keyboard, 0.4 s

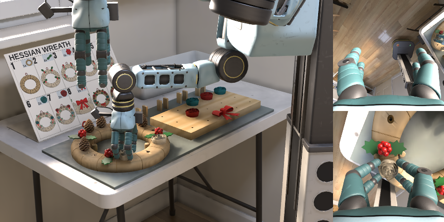R -125 692 1413, 0 100 1, 13 -1 99, 30, tips 20 -23 129, 19 23 130, -19 22 130, -19 -24 130. L -137 312 985, 0 100 0, -5 0 100, 112, tips 19 66 131, 19 -66 131, -19 -66 131, -19 66 131. Base. Camera 754, 0 37 93, 100 1 0

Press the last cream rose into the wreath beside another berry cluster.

R> d6 r31 w12 e3 z6 thumb 0 -3 1 index 0 4 1 middle 0 5 1 ring 0 -3 1 L> d1
